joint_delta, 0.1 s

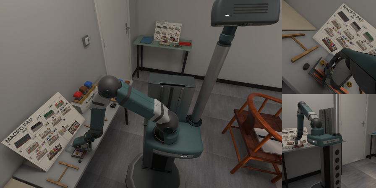R joints 85 46 120 -30 9, 127 -526 782, 10 -11 -99, -3 -99 11, 3, tips 18 34 106, 18 60 107, 7 44 74. Torso joints 617. Base. Camera 545 -64 1691, -75 -11 -65, -15 99 1

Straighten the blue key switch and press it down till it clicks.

R500500500500500497t500504500i500495500m500500500
